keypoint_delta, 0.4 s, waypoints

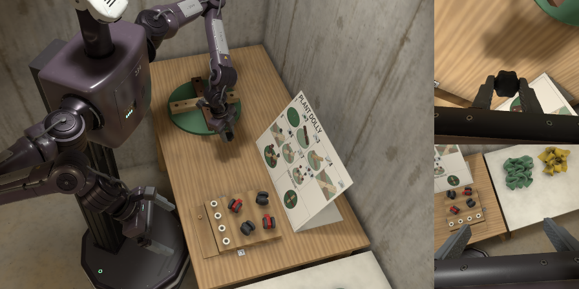R -86 948 485, 65 76 0, 4 -3 -100, 110. L 84 1275 1045, 26 96 -6, 58 -11 81, 35. Base. Camera 1393, 3 79 62, 100 -3 0

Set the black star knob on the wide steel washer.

R500500500500500500500500500 L491499601440512522503502520 B500500500
